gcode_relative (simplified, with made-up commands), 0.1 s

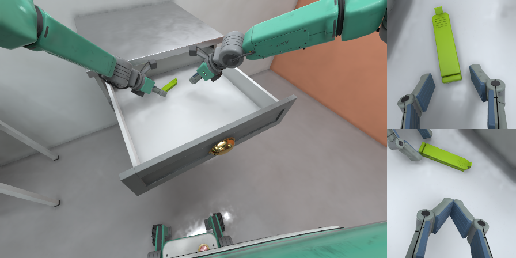R 656 -103 80, 48 46 -74, 77 -64 10, 0. L 681 43 22, 44 -47 -77, -73 -69 0, 50. Base. Camera 119 -13 466, 60 -10 -80, -17 -99 0

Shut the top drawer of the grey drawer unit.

T1 G91 G1 X-17.5 Y-14.5 Z4.8 A0.2 B0.7 C-0.2 S0.5
T2 G91 G1 X-2.5 Y1.9 Z7.9
